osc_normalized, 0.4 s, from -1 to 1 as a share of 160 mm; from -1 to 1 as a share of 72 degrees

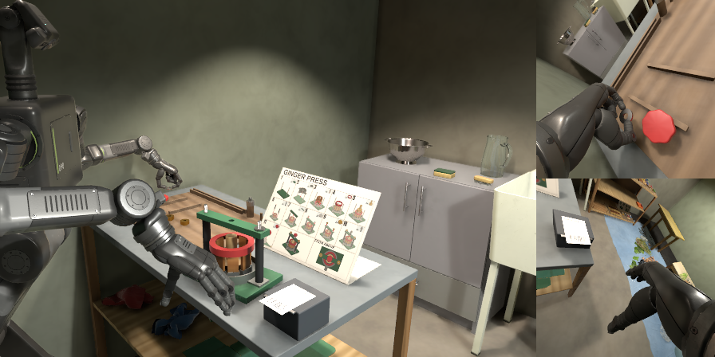R 400 -403 991, 0 0 -100, 99 -17 0, 96, tips 15 -12 123, 21 106 124, 4 106 125, -13 107 122, -28 104 102. L 248 713 858, 0 0 -100, -100 -10 0, 13, tips 18 -27 107, 18 -65 108, 6 -44 64, -10 -42 58, -22 -41 52. Base. Camera 435 -1117 1434, 13 95 -28, 99 -13 1

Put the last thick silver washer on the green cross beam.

[0.000, 0.000, 0.000, 0.000, 0.000, 0.000, -1.00, 0.000, 0.000, 0.000, 0.000, 0.000, 0.000, 0.000, 0.000, 0.000, 0.000, 0.000, 0.000, 0.000, 0.000, 0.000, 0.051, -0.184, 0.074, 0.000, -0.001, -0.017, 0.81, 0.000, 0.000, 0.000, 0.000, 0.000, 0.000, 0.000, 0.000, 0.000, 0.000, 0.000, 0.000, 0.000, 0.000, 0.000, 0.000, 0.000, 0.000]
